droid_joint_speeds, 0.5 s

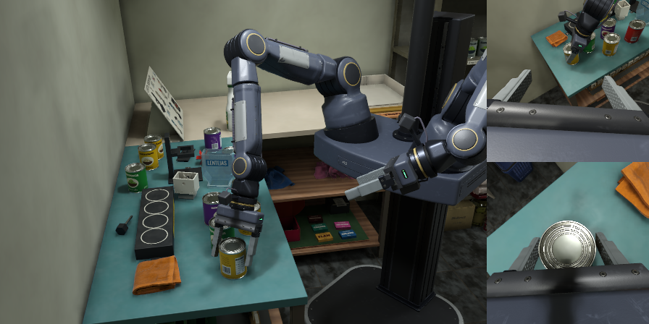R joints 5 65 10 90 73 -16 75, 605 -97 51, 48 17 -86, 34 -94 0, 83. L joints 18 21 0 121 69 43 26, 457 152 283, 44 -74 -51, -90 -37 -24, 110. Torso joints 561. Base. Camera 1189 619 766, -60 -67 -44, -73 68 -4

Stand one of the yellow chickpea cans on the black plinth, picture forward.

[-0.01, 0.00, -0.01, -0.01, 0.04, 0.01, -0.03, 0.63, 0.00, 0.00, 0.00, 0.00, 0.00, 0.00, 0.00, 0.00, 0.000, 0.000, 0.000, 0.000]
